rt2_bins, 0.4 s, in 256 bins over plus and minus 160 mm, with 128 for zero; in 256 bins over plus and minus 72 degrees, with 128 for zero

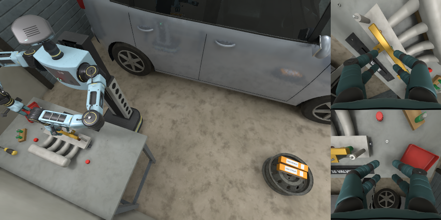R 372 -259 1005, 0 1 -100, -1 -100 -1, 26, tips 18 -21 131, 19 21 131, -19 22 131, -19 -21 131. L 396 58 995, 0 1 -100, 80 -60 -1, 31, tips 19 23 131, 19 -24 131, -19 -24 131, -19 24 131. Base. Camera 511 877 1950, -42 -21 -88, -34 94 -6

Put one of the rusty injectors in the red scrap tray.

0 129 126 127 128 128 128 195 128 128 128 128 128 128 128 128 128 128 128 128 133 96 110 128 128 173 186 128 128 128 128 129 128 128 129 128 128 127 128 128 128 128
